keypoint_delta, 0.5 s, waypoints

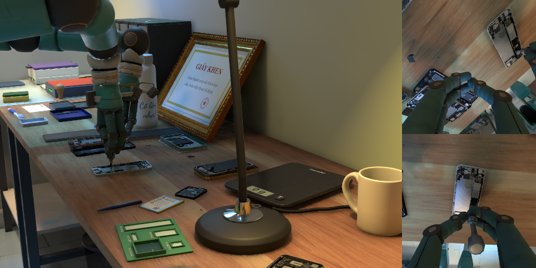R -212 332 1203, 1 100 0, 55 0 -84, 3, tips 0 -9 145, 12 9 146, -12 13 145. L -214 336 1347, -20 95 -23, -33 -29 -90, 0, tips 0 6 145, 12 -4 146, -12 -3 146. Base. Camera 391, -1 25 97, 100 2 0

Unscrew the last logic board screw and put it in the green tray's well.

R500502500502500496497500503t500521489i500490496m500478489 L500500500t500498499i500502499m500502500 B500500500
